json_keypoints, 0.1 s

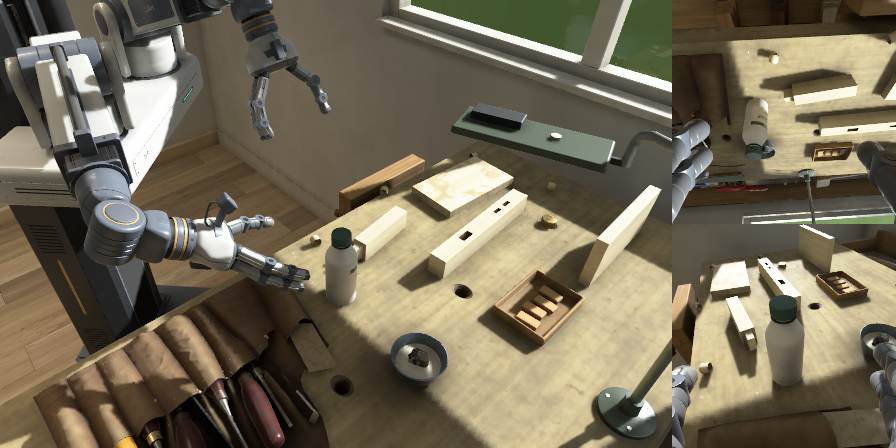R 472 -436 156, 78 42 -46, 48 -88 0, 126, tips 0 -75 145, 12 74 146, -12 74 147. L 470 -200 261, 37 -33 -87, 76 65 8, 110, tips 0 64 146, 12 -63 147, -12 -63 147. Camera 599 -995 680, -5 77 -64, 100 7 0
{"right": {"points": [378.6, -486.2, 211.3, 437.6, -371.3, 156.0, 507.2, -499.8, 156.4], "thumb": [0.0, -74.8, 145.4], "index": [11.5, 74.0, 146.4], "middle": [-11.5, 74.2, 146.6]}, "left": {"points": [425.2, -160.1, 365.6, 518.9, -157.4, 266.4, 420.7, -242.0, 256.5], "thumb": [0.0, 64.2, 145.5], "index": [11.5, -63.0, 146.8], "middle": [-11.5, -62.7, 147.0]}}

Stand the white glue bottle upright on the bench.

{"done": true}
